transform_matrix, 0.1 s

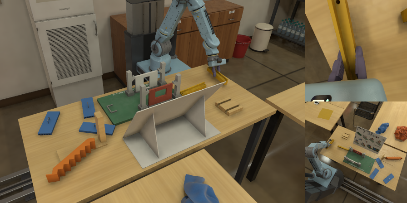R 467 143 39, 50 -7 -87, -14 -99 0, 22. Base. Camera 1393 -872 809, -68 42 -60, 51 86 2
matrix: 0.856 -0.141 0.497 0.467 -0.122 -0.990 -0.069 0.143 0.502 -0.002 -0.865 0.039; gripper: 0.022
base: 0.000 0.000 0.000

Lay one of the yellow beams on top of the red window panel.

matrix: 0.855 -0.149 0.496 0.467 -0.130 -0.989 -0.073 0.141 0.502 -0.002 -0.865 0.053; gripper: 0.012
